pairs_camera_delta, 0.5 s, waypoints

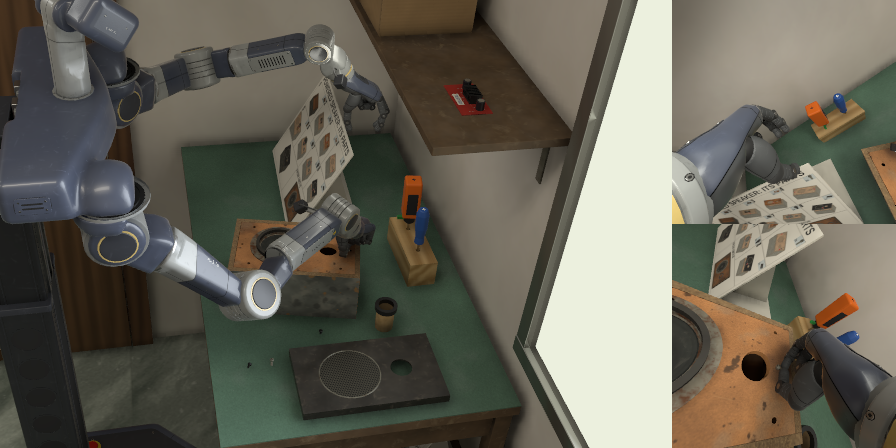R 28 65 1991, -5 76 65, 39 -58 71, 0, tips 17 38 106, 19 52 108, 7 45 63, -10 43 56, -22 42 51. L 65 -234 2008, -6 78 62, -98 8 -20, 52, tips 15 -13 125, 24 -80 125, 6 -80 126, -10 -40 66, -21 -39 59. Base. Camera 1415, 6 -78 -62

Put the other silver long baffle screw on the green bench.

R: position x=+1 y=-12 z=-11 rotation rx=+0.1 ry=+0.0 rz=-0.1 thumb thumb_x=+0 thumb_y=+5 thumb_z=-2 index index_x=+1 index_y=-6 index_z=-4 middle middle_x=+0 middle_y=-1 middle_z=+0 ring ring_x=+0 ring_y=+0 ring_z=+0 little little_x=+0 little_y=+0 little_z=+0 | L: position x=+0 y=+0 z=+0 grip=+1 thumb thumb_x=+0 thumb_y=+0 thumb_z=+0 index index_x=+0 index_y=+0 index_z=+0 middle middle_x=+0 middle_y=-1 middle_z=+0 ring ring_x=+0 ring_y=+0 ring_z=+0 little little_x=+0 little_y=+0 little_z=+0 | base forward=+0 left=+0 turn_left=+0.0
